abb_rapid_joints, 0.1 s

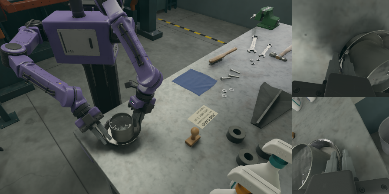R joints 94 -5 73 62 75 28 -138, 620 229 36, 47 66 -58, 60 -72 -34, 12. L joints 142 -9 -29 103 73 -62 0, 526 332 31, 21 -25 -95, 61 -72 33, 11. Torso joints 699. Camera 1023 405 618, -74 -5 -67, -6 100 -1
T_ROB_R: MoveAbsJ [94.5,-5.1,72.7,61.7,75.4,27.7,-137.9], vmax, fine, tool0;
T_ROB_R: g_MoveTo 12.1;
T_ROB_L: MoveAbsJ [141.8,-8.6,-29.1,103.2,72.8,-61.8,0.1], vmax, fine, tool0;
T_ROB_L: g_MoveTo 11.1;
Set_torso [699.4];

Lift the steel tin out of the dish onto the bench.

T_ROB_R: MoveAbsJ [94.5,-5.0,72.8,61.7,75.6,27.8,-138.2], vmax, fine, tool0;
T_ROB_R: g_MoveTo 22.1;
T_ROB_L: MoveAbsJ [141.9,-8.7,-29.3,103.3,72.6,-62.0,0.3], vmax, fine, tool0;
T_ROB_L: g_MoveTo 19.1;
